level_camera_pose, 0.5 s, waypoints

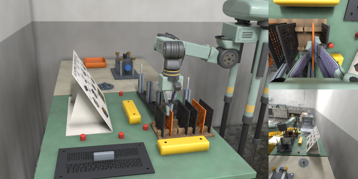R 150 440 942, 0 100 -1, -98 0 -21, 3. Base. Camera 549, 1 35 94, 100 -2 0
R538610485500600499402500479003 B500500500

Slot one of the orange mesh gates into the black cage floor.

R537563493500600500401500489000
